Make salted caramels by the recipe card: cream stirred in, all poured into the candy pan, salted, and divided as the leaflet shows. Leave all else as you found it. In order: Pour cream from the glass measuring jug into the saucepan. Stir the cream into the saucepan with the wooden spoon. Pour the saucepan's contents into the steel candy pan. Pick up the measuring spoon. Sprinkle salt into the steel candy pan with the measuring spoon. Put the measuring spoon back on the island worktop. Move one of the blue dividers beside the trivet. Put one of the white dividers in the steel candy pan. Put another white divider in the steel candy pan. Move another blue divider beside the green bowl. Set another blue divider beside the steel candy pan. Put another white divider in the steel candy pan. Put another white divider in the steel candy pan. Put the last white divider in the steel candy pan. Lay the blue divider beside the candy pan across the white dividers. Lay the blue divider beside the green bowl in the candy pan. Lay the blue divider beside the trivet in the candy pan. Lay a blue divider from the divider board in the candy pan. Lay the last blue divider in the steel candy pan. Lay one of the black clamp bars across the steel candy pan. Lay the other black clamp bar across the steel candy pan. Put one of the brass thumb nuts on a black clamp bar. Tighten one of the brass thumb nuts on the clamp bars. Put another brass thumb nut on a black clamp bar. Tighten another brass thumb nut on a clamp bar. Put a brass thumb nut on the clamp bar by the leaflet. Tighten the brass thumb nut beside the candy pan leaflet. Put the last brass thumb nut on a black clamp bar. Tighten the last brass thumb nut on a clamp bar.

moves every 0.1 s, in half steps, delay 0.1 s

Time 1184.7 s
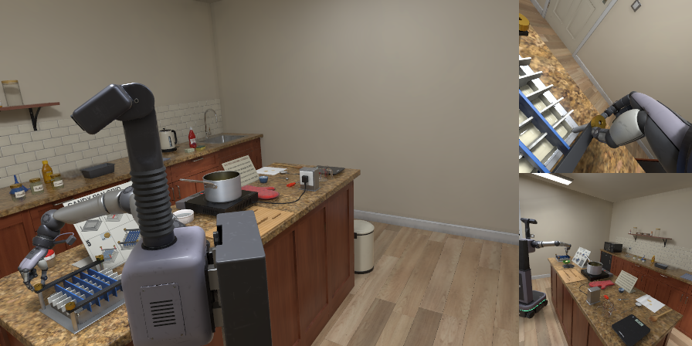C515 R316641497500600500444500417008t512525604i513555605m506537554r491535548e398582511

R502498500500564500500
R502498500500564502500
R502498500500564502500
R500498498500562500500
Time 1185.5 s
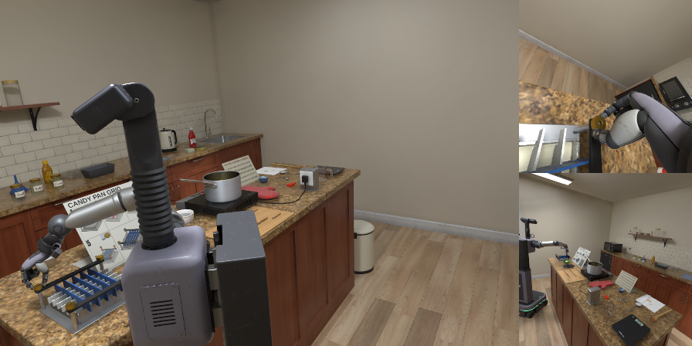C515 R316641496500600500403500475009t510525604i513555605m506538553r491536548e409580516

R502498502500522500500
R502496502500522500500t508518494
R502498502500522500500
R502498498500496500500
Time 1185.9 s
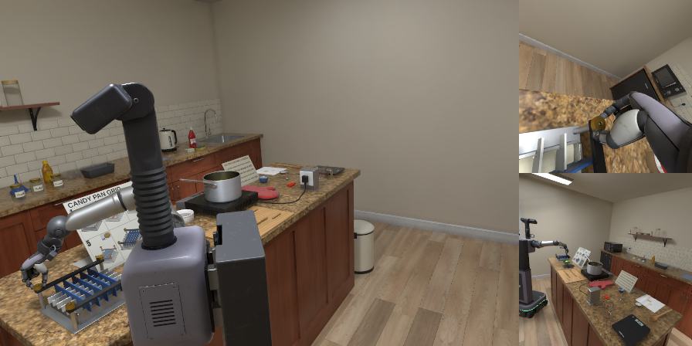C515 R315641496499600500401499488009t509524604i513554605m506538553r491536547e409578516

R502498498
hold
hold
Rt509518494i502484494
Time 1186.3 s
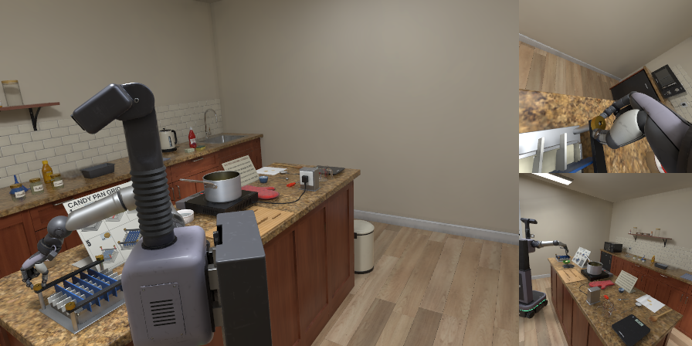C515 R316641496499600499401499486009t510524604i513554605m506538553r491537547e409578516

hold
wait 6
R500498498500516500500
R500498498500530500500t510518494
R500498498500540500500
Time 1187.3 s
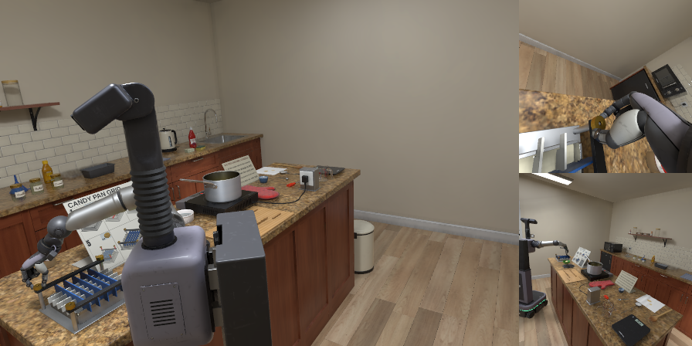C515 R316641496500600499401499488009t510524604i513554605m506538553r491537547e409578516

R500498498500542500500
R500498498502544500500e491486493
R500498498502544502500
R500498498500544502500
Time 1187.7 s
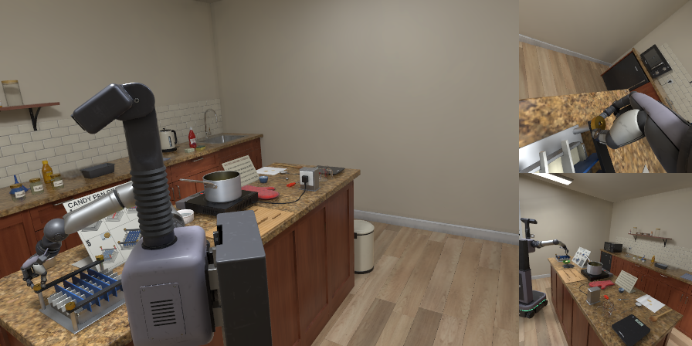C515 R315641496500600500401500512009t510524604i514554605m506538553r491537547e408575515

R502498498500540500500t512519494
R501496494500528500500
hold
hold
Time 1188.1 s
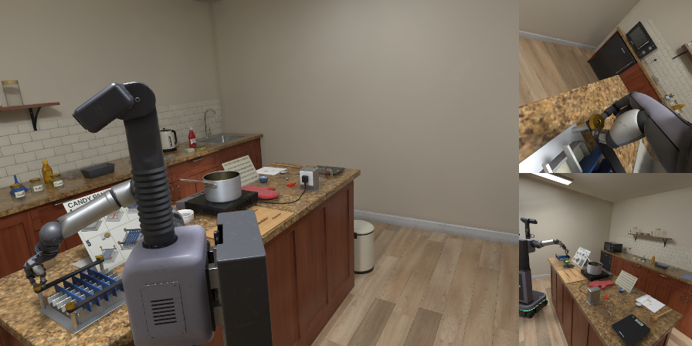C515 R316641497499600500407499536008t511525604i513553605m506538553r491537547e405572513

hold
hold
Ri502486496
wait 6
R500498496500500500500
hold
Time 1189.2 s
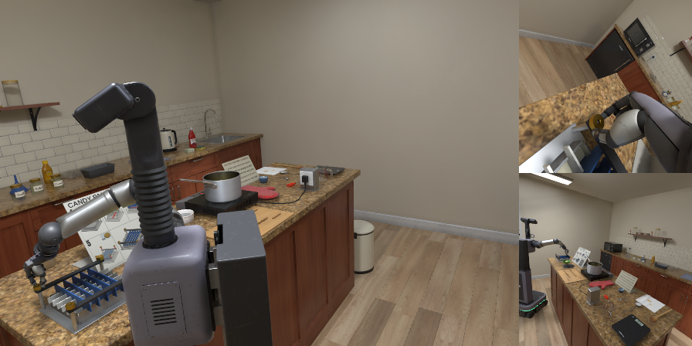C515 R316641497499600501407499537008t511525604i513554605m506538553r491537547e405572513

hold
Ri501485495
R500498498
hold
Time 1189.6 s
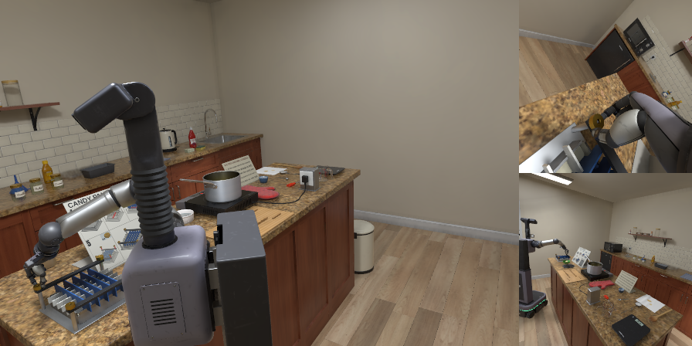C515 R316641498499600501407499537008t511525604i513553605m506538553r491537547e405572513

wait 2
Rt508513496i502489497
Rt502505499i500496499
Rt500499500i500501500
Rt500498500i500502500
Rt501497500i500503500
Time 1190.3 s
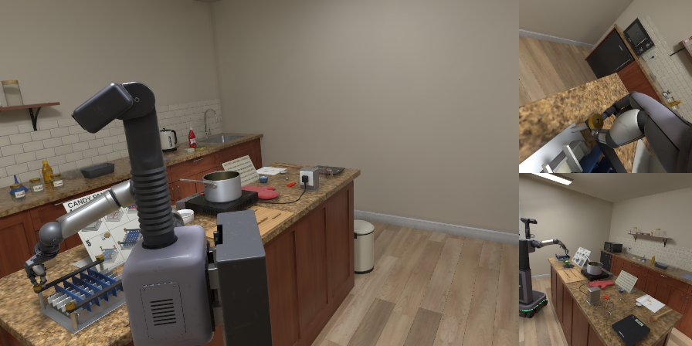C515 R316641498499600501407499537009t511524604i513554605m506538552r491537547e406573513

Rt501496500i500504500
Rt502489500i500509500m500499504r500499504
Ri500508500m500500505r500497505
Rt501494500i500506500m500500506r500498506
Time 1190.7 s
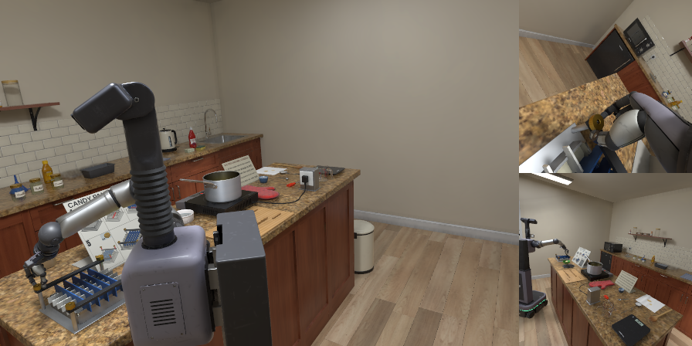C515 R316641497499600501407499537017t512518604i513560605m506537553r491536548e406572513

Rm500500505r500499504
Rm500500504r500500503
Rm500500503r500500502
R500496496
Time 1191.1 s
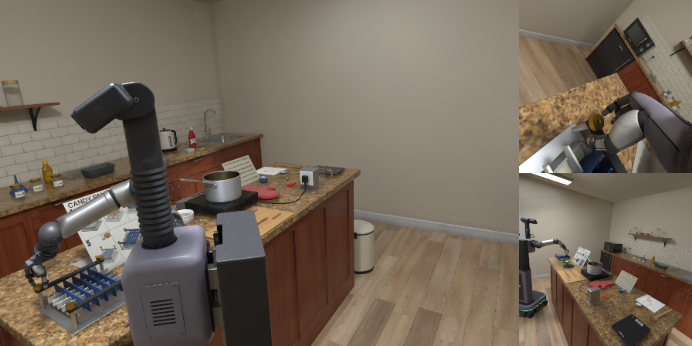C515 R316641497499600501407499537026t513512604i513565605m506537560r491534554e406572513

R499484494
R499464490
R501432490
R506406485498504500500
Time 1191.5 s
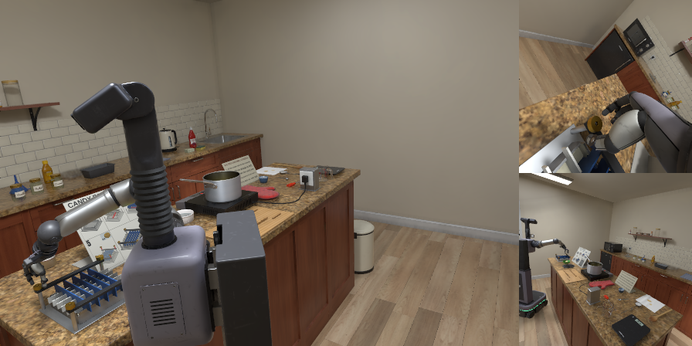C515 R316638497499600501407499537026t513512604i513565605m506537562r491534555e406572513

R518404460498514500500
R534418427500524500500e502458484
R547440402500532498500
R552454389500536498500
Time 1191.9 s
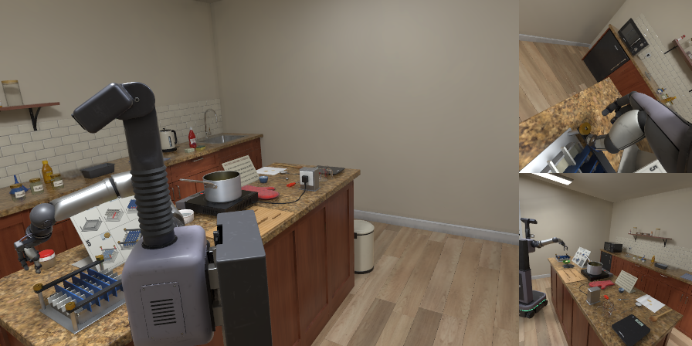C515 R318623491499600500410499544026t513512604i513565605m506537562r491534555e408566512

R554462385500538498500
R554464385500538498500
R554466385500538498500e465436430
R554464387500538498500e466442424
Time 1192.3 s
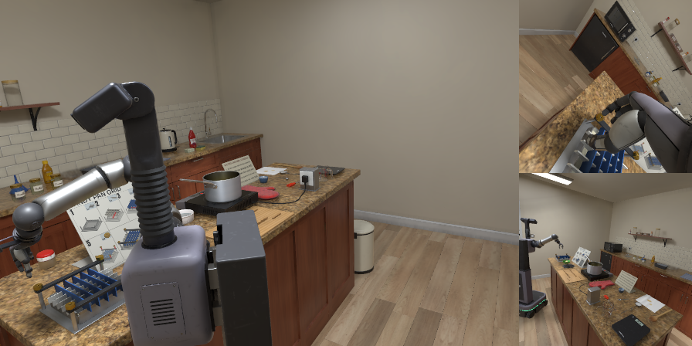C515 R328615471499600500423499563026t513512604i513565605m506537562r491534555e404554503

R552466389500536500500e468446418
R549468399500534500500e474452419
R534478425500524498500
R521486458498514498500
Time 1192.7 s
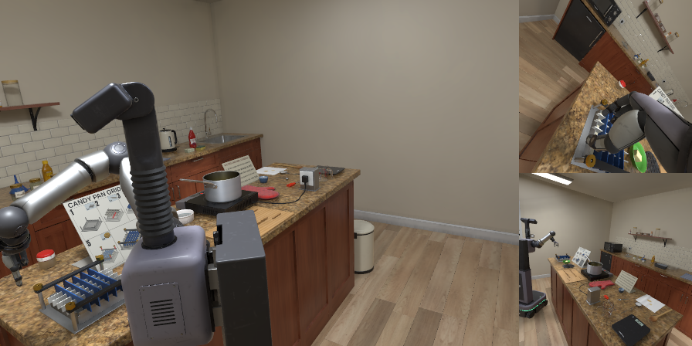C515 R337609451499600501439499579026t513512604i513565605m506537562r491534555e398543489

hold
R502498496
hold
hold
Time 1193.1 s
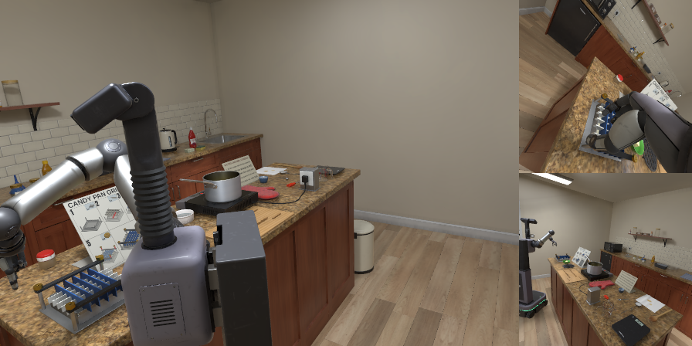C515 R340608446500600500444500583026t513512604i513565605m506537562r491534555e397541484

hold
hold
hold
hold
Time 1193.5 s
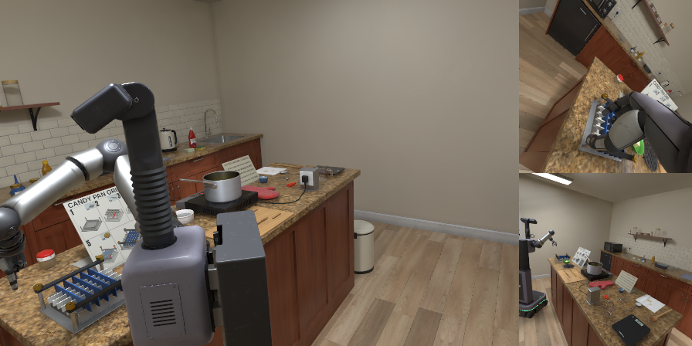C515 R339608446500600500444500583026t513512604i513565605m506537562r491534555e397541484

hold
hold
hold
hold
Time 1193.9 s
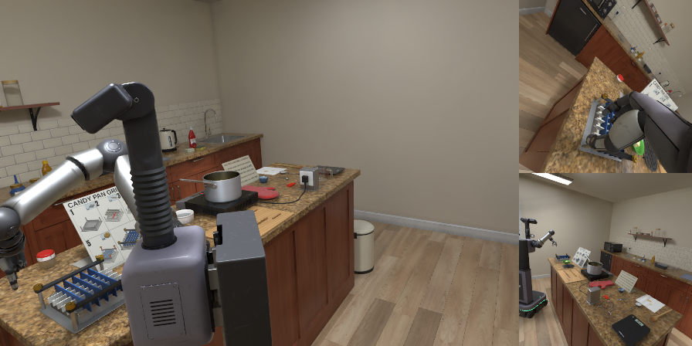C515 R339608446500600500444500583026t513512604i513565605m506537562r491534555e397541484

hold
hold
hold
hold
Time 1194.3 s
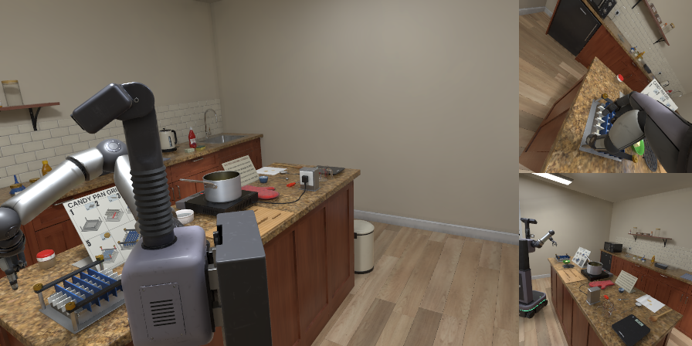C515 R339608446500600500444500583026t513512604i513565605m506537562r491534555e397541484

done
